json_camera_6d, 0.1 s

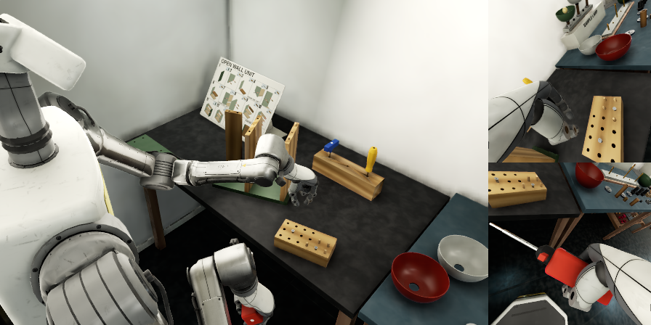R 3 389 983, -39 69 61, 92 36 18, 0, tips 17 40 129, 24 57 132, 6 49 130, -11 57 130. L 179 123 1186, -1 79 61, -97 14 -20, 5, tips 16 -35 134, 17 -66 136, 7 -47 81, -10 -43 72. Base. Camera 1736, 0 -79 -61
{"right": {"position": [0.003, 0.389, 0.983], "rotation": [0.093, -0.633, 0.768, 0.917, 0.356, 0.182], "gripper": 0.000, "thumb": [0.017, 0.040, 0.129], "index": [0.024, 0.057, 0.132], "middle": [0.006, 0.049, 0.130], "ring": [-0.011, 0.057, 0.130]}, "left": {"position": [0.179, 0.123, 1.186], "rotation": [0.244, 0.594, -0.767, -0.970, 0.144, -0.197], "gripper": 0.005, "thumb": [0.016, -0.035, 0.134], "index": [0.017, -0.066, 0.136], "middle": [0.007, -0.047, 0.081], "ring": [-0.010, -0.043, 0.072]}, "base": [0.000, 0.000, 0.000]}

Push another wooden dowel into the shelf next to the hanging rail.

{"right": {"position": [0.004, 0.388, 0.983], "rotation": [0.093, -0.635, 0.767, 0.917, 0.354, 0.182], "gripper": 0.000, "thumb": [0.011, 0.061, 0.122], "index": [0.022, 0.043, 0.127], "middle": [0.006, 0.049, 0.130], "ring": [-0.011, 0.055, 0.130]}, "left": {"position": [0.189, 0.172, 1.176], "rotation": [0.261, 0.590, -0.764, -0.965, 0.157, -0.209], "gripper": 0.006, "thumb": [0.016, -0.035, 0.134], "index": [0.017, -0.066, 0.136], "middle": [0.007, -0.047, 0.080], "ring": [-0.010, -0.043, 0.072]}, "base": [0.000, 0.000, 0.000]}
